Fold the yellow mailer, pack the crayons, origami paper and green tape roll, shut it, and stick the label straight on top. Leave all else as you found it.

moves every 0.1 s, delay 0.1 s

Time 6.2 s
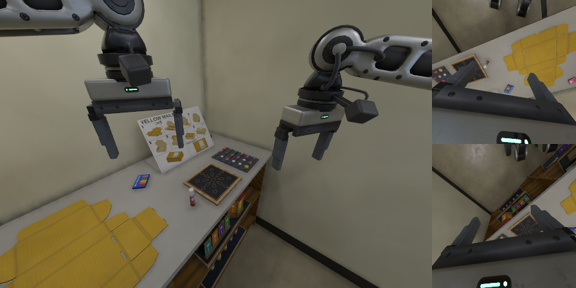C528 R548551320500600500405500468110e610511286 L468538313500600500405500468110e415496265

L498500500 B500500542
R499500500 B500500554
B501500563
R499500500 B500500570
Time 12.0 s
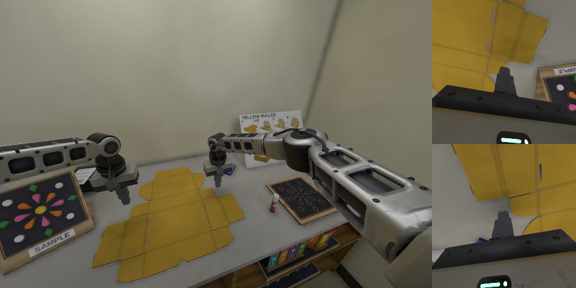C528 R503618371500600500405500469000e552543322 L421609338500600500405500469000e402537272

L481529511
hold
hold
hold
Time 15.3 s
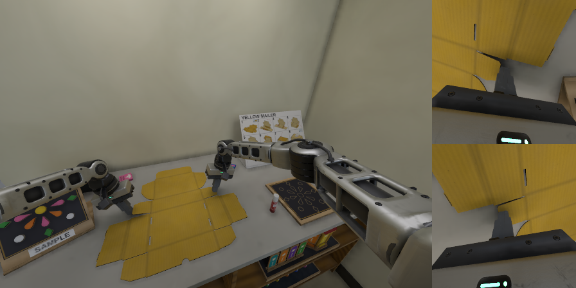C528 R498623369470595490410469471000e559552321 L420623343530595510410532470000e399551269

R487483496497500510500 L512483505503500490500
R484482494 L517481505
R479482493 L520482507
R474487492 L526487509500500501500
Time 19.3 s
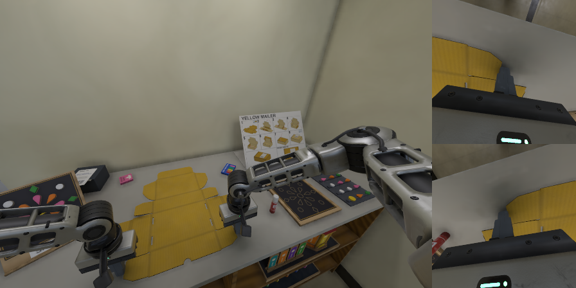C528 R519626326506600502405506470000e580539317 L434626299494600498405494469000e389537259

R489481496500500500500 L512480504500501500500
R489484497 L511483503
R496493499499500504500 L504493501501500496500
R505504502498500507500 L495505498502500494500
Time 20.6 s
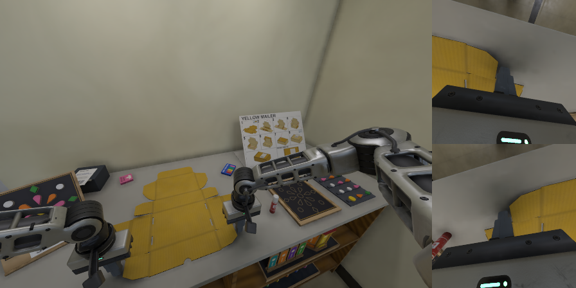C528 R520627327500600500405500470000e584541315 L434627298501600500405501469000e386539256

R494501499498500505500 L506500502501500495500
R494496498496500511500 L506497502503500490500
R494492498495500516500 L507493502505500484500
R492490497494500520500 L508490502507500480500
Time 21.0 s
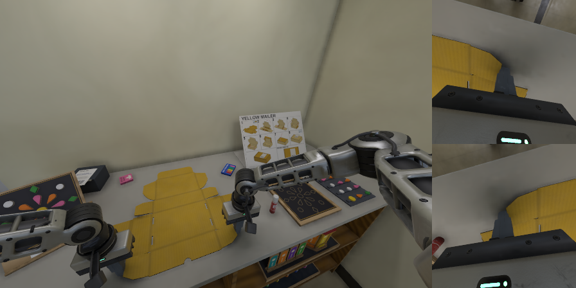C528 R519627326489599496406488469000e590542312 L435627299511599503406512469000e383541250

R489489496493500521500 L510489503508500478500
R487486495494500517500 L513486504506500483500
R483483494497500511500 L517483505504500489500
R479483493498500506500 L521482507
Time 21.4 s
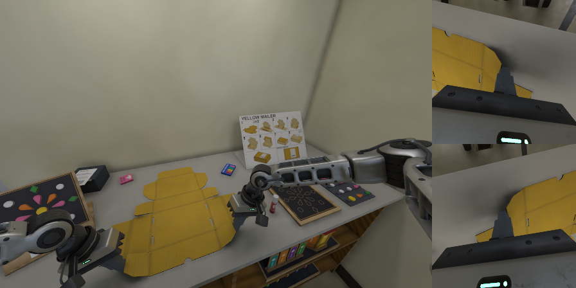C528 R515621325465593488412463472000e597543307 L439621300536593512412538471000e378543242

R478483493 L521483507e506491514
R474486492500500500500 L526487509
R470494490501500498500 L530494510499500502500
R470505490502500496500e468498518 L529505510498500504500
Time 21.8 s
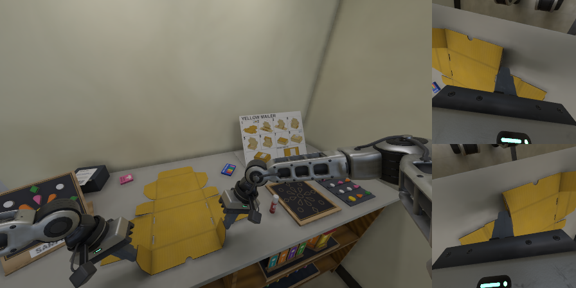C528 R505615322462592488413460472000e590542312 L449615304538592512413540471000e382540250

R474514491502500494500e466500517 L526514509498500506500
R481519494502500493500e468503514 L519521506498500507500
R488521496503500492500e471504511 L512521503498500508500
R494517498503500493500 L506517502498500507500
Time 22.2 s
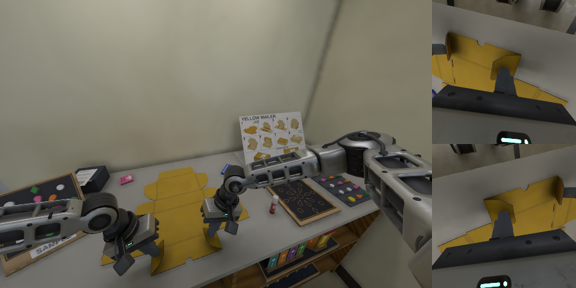C528 R495622318471595490409470471000e576543318 L459622307529595509410531470000e391542262

R498508500502500495500 L501508501498500505500
R506489502 L494489498499500503500
R514470505500500498500 L486469495499500502500
R522459507502500494500 L478459493498500506500e488471486
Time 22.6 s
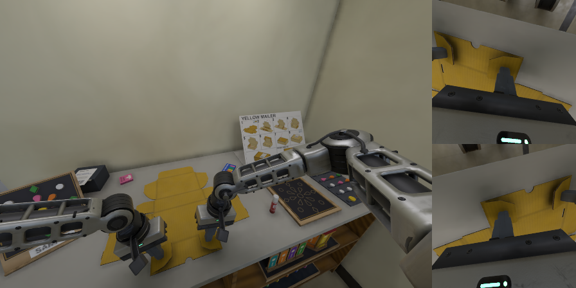C528 R496621319477597493408476470000e576540318 L458621306523597507408524469000e391539262

R525460511503500490500 L473461494497501510500e495469491
R520474526503500491500 L469475509497501509500
R513490541502500494500 L465490525498500505500
R509501549501500496500 L463501534498500504500
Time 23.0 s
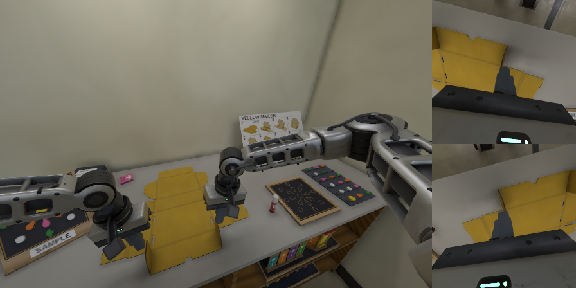C528 R505607327488599497406488469000e579533317 L446607308512599504406512470000e389530260

R507505549501500496500e487502505 L465505536498500504500
R505508549501500496500e482502506 L468508536499500504500
R503511549501500496500 L468511537500500504500
R501515548502500497500 L470515538499500504500
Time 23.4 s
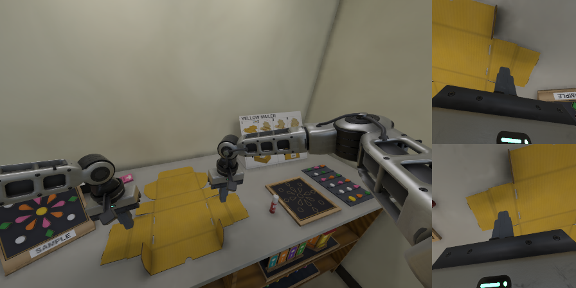C528 R507610348494600497405494469000e571535320 L432610323507600502405507469000e393534264

R499517547502500497500 L473517539499500504500e523514522
R498520546502500496500e481510503 L476520539500500504500e528517524
R496521542502500496500 L478521536500500503500
R496514527 L487514523500500502500
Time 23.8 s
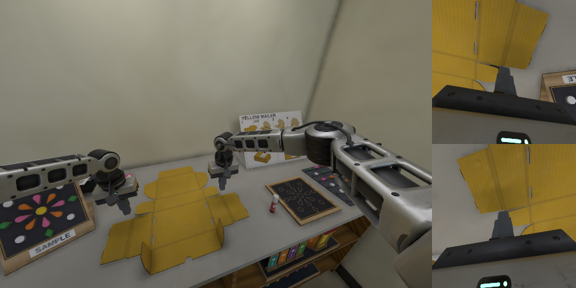C528 R508618368499600500405499469000e557543322 L420618339502600500405501469000e405543274

R497506510 L496506509
hold
hold
hold
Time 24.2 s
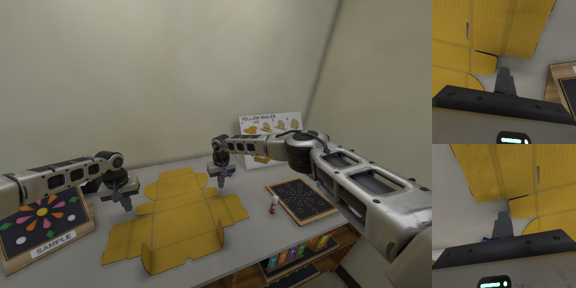C528 R507621372500600500405500469000e553544322 L418621343501600500405500469000e407545276

hold
hold
L499501500
hold
hold
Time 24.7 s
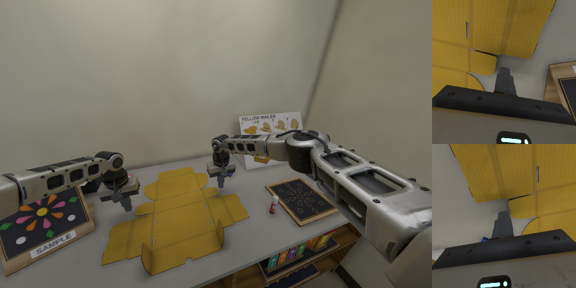C528 R507621372500600500405500469000e554544322 L418621343500600500405500469000e407545275

hold
R501513501500500499500 L502513501499500501500
R502525502 L503525502499500502500
R501524501500500499500 L504524502
R498513500 L503513501
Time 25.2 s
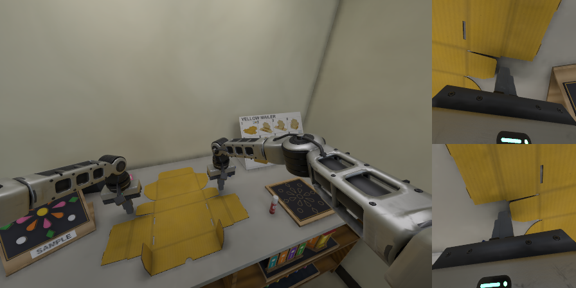C528 R507627373502600500405501469000e551549321 L419628344499600499405499469000e411549277

R494505497 L506505502
R492502497 L510503503
R492499498500500499500 L511501503500500500500
R495495499501500498500 L510497502499501501500
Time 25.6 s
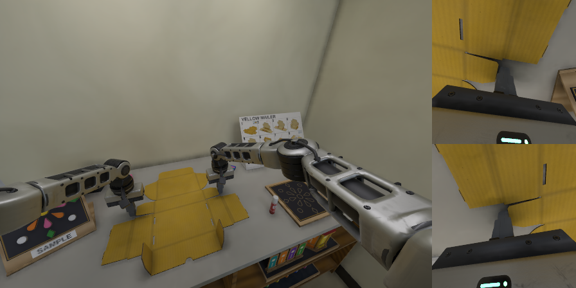C528 R505629372502600501405502469000e549549322 L420629345498600499405498468000e412550278

R494488498501500498500 L510490503499501502500
R492483497500500499500 L511483503
R489482496500500499500 L514482504500500501500
R489485496 L514485504
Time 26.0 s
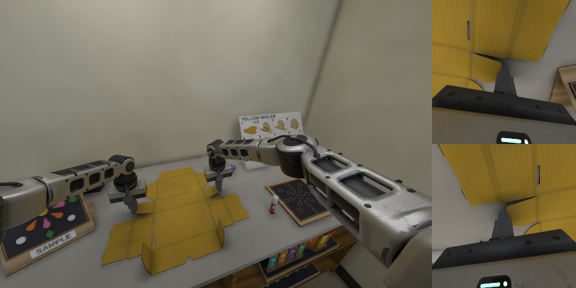C528 R504624372506600502405506470000e548546322 L422624345494600498405494469000e414547279

R498494499499500502500 L503494500501501497500
R509505503498500505500 L490505496502501494500
R514514505499500505500 L484515494501500495500
R511516504499500504500 L489516496501500497500
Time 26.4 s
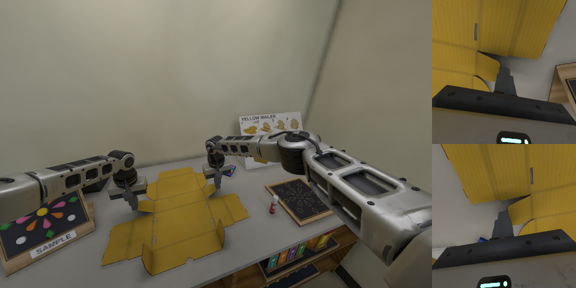C528 R505623372503600500405503469000e552546322 L421623345498600499405498469000e410548277

R505512502 L495512498
hold
R500500500
hold
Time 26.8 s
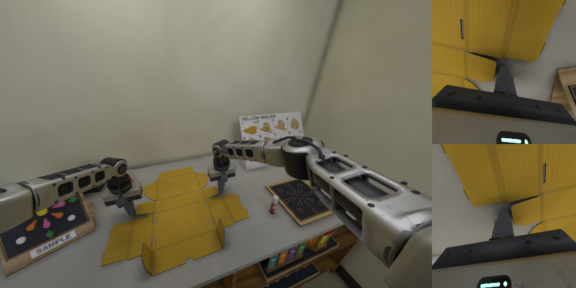C528 R507627373500600500405500469000e552548322 L419627344500600500405500469000e410549276

R500501500 L501501500
R498505500500500501500 L503505500500499499500
R496508499500499502500 L505508501501499498500
R494506498499499503500 L506506502501500497500
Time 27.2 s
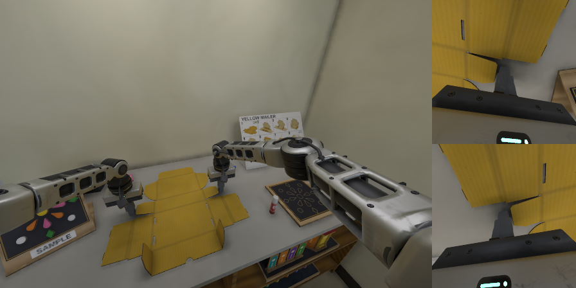C528 R506628373499600500405499469000e552549322 L420629344501600500405501468000e410551276

R494501498498500505500 L507501502502500495500
R494496499496500510500 L508498502503500489500
R496493499495500515500 L507494502505500484500
R494490498494500519500 L507491502507500480500
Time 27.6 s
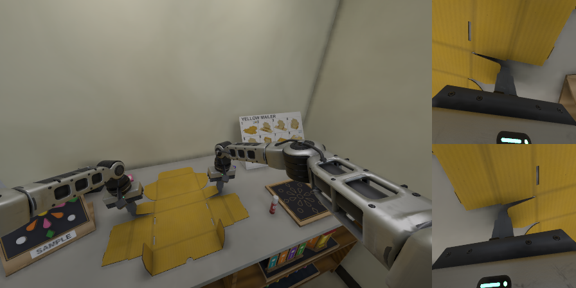C528 R504627372485599495406484469000e555551321 L422628345515599505406516468000e406552274

R492489497493500520500 L508489503507500479500
R490486497495500516500 L510486503505500484500
R487484496497500510500 L512483505504500491500
R483481494 L516481506502500496500
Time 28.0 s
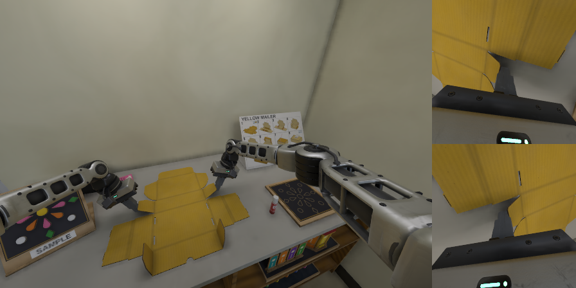C528 R500622371463592488413461471000e561553320 L426622346537592512413539471000e401554269

R479482493 L521482507
R475488491 L526487508e510491511
R471495490500500498500 L529495510499500502500e517492514
R471505490501500496500 L530506510498500504500
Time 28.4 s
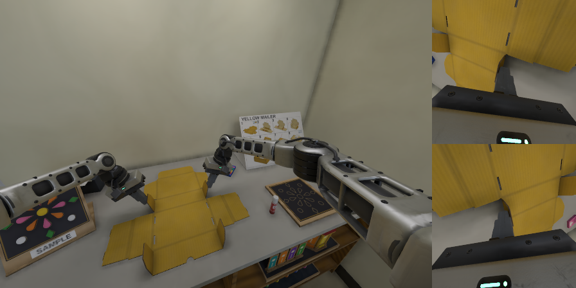C528 R490616367463592488412461471000e557550321 L437617350538592512413540471000e405551273

R473515491502500494500 L527514509498500506500
R481521494503500493500 L519520506498500508500
R488521496503500492500 L512521504498500509500
R494517498502500493500 L506517502498500507500
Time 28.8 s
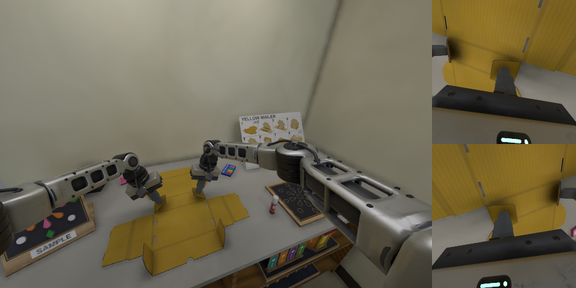C528 R481623364473596491409471470000e546552321 L446624353528596509409529470000e416553279

R498508500502500495500 L501509501498500505500
R506488502 L493489498
R514469505501500498500 L486470495499500502500
R522459508502500494500 L478459493498500506500
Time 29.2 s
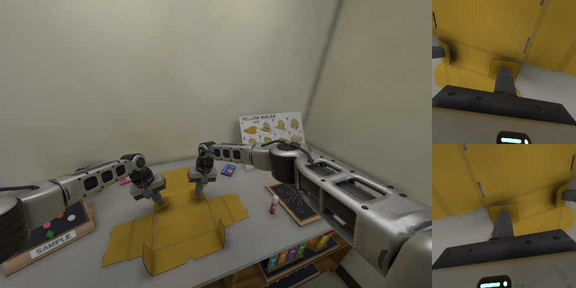C528 R483620365478597493408477470000e547549321 L443620352522597507408524469000e415550279

R525460505502503490540 L479460490497500510540e486469497
R523474489499516492540e523474502 L501473481499500511540e485470495
R517488471495530497540 L528489471501500509540
R514495461492538499540 L542504466503500508540
